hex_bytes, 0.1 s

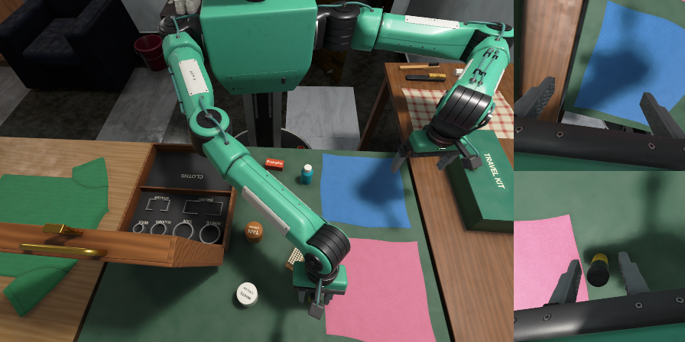R 92 726 112, -3 96 -27, -100 -1 10, 48. L 385 615 409, 0 100 1, -100 0 -3, 110. Base. Camera 767, -5 83 56, 100 6 0

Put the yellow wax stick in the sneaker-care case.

800800800800800800D84800800800800800800000800800800
